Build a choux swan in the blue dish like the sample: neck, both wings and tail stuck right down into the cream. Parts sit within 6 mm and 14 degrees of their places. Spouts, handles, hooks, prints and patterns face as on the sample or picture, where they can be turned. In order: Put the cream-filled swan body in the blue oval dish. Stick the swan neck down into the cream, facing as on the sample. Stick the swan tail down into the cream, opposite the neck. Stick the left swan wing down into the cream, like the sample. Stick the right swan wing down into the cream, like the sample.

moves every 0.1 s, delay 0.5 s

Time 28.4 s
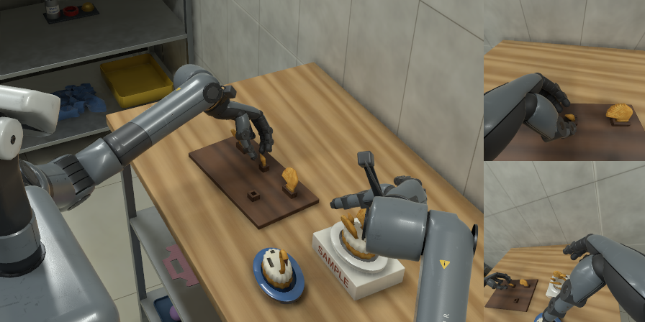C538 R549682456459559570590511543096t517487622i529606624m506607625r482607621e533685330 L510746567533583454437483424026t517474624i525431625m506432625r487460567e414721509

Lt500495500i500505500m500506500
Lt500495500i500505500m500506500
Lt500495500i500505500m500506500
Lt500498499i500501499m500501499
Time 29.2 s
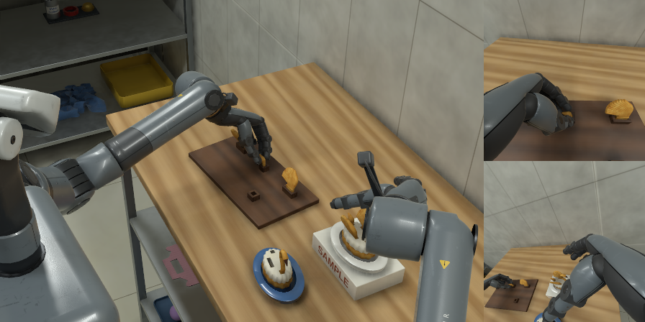C538 R549682456459559570590511543096t517487622i529606624m506607625r482607621e533685330 L510748567533583455437483424003t517463624i525441625m506447625r487460567e414721509

L500498500r500500497
L500491500r500500497
L500483498
L500479491r500499498
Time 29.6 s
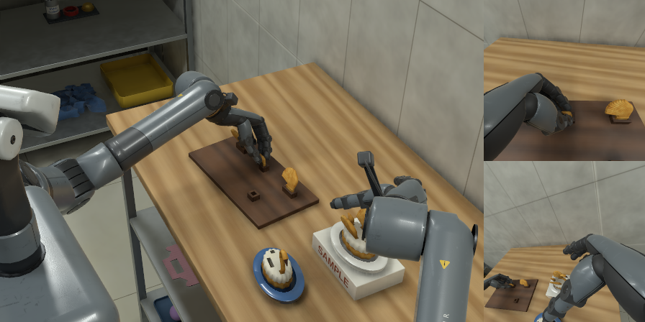C538 R549682456459559570590511543096t517487622i529606624m506607625r482607621e533685330 L510748567533583454437483424001t517462623i525441625m506447624r487460564e414721509

L501479482500501501500
L501483472501503501500
L501487465501504501500
L501491460500504502500
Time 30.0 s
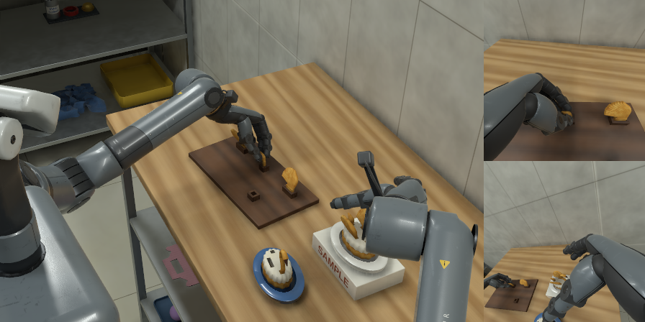C538 R549682456459559570590511543096t517487622i529606624m506607625r482607621e533685330 L510743566533583455437484424001t517462623i525441625m506448623r487460561e414721509

L502493457500504502500
L502494454500504502500
L501495452500504502500
L501496450500505502500
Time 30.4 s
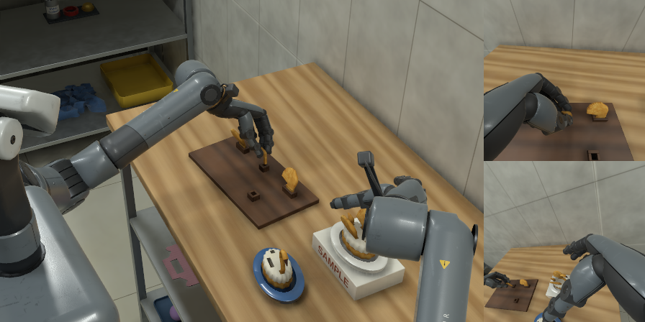C538 R549682456459559570590511543096t517487622i529606624m506607625r482607621e533685330 L511736555531584455435484426000t517462623i525441625m506448623r487459560e410723508

L502497451501505501500
L502499451501505502500
L502499452500504502500
L502500455500504502500
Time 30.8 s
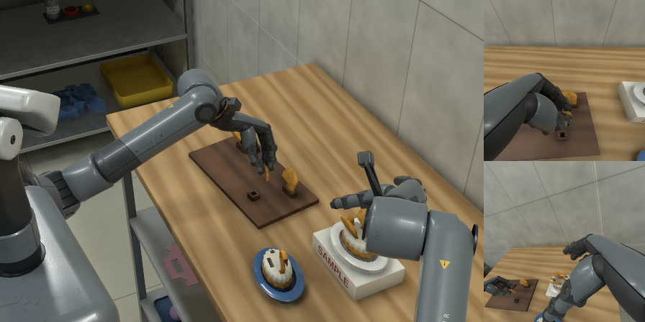C538 R549682456459559570590511543096t517487622i529606624m506607625r482607621e533685330 L511734535526585454431482430000t517462623i525441625m506448623r487459560e406727504

L502502457500504502500
L502505462500503501500
L502508468500503501500
L502509479
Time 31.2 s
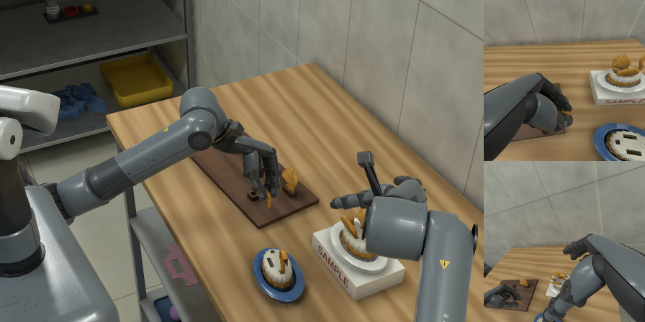C538 R549682456459559570590511543096t517487622i529606624m506607625r482607621e533685330 L511733513521586454427482434000t517462623i525441625m506448623r487459560e405731500

L502509489
L501506495
hold
hold
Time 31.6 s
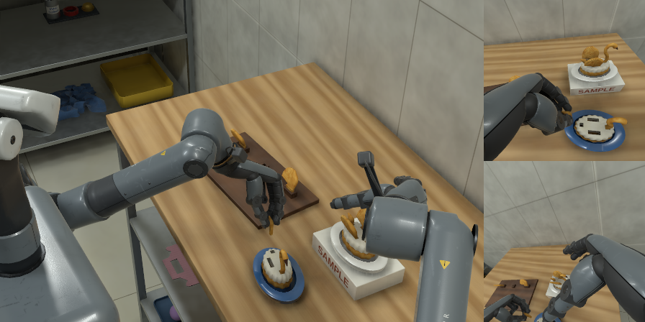C538 R549682456459559570590511543096t517487622i529606624m506607625r482607621e533685330 L512735496516587453425481437000t517462623i525441625m506448623r487459560e405733497

hold
L500500501500500499500
L499502501499499498500
L499503501498499498500
